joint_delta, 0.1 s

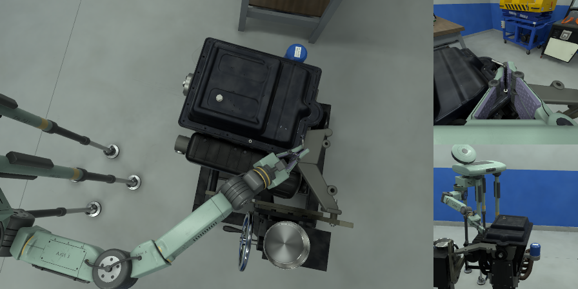R joints -36 103 -103 59 -90 16 19, 512 829 1014, 3 95 -32, 100 -3 0, 4. Torso joints 617. Camera 476 552 1885, -14 9 -99, 56 83 0

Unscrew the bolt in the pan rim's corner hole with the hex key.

R505434619458638564228496
